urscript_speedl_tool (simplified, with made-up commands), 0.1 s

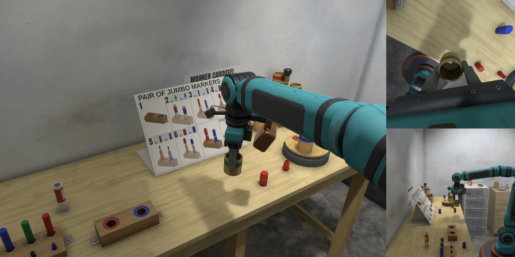R 122 521 748, -1 100 0, 28 0 96, 53. Camera 1483, 0 49 87, 100 0 0

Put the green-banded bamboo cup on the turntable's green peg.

speedl(in_tool([-0.137, 0.173, -0.098, 0.00, 0.00, 0.00]), a=5)
rq_move(155)
